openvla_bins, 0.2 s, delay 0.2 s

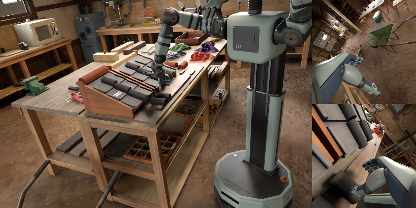R 46 -113 1571, 6 87 48, 45 -45 77, 65, tips 13 1 104, 18 78 105, 4 78 105, -10 79 102. L 203 -270 844, 14 89 44, 77 -38 52, 81, tips 13 10 103, 18 -89 104, 3 -89 105, -11 -90 102. Base. Camera 1516, -14 -89 -44

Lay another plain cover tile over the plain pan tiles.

128 129 127 128 128 128 203 128 128 128 128 128 128 128 128 128 128 128 128 128 128 128 128 128 128 255 128 128 128 128 128 128 128 128 128 128 128 128 128 128 128
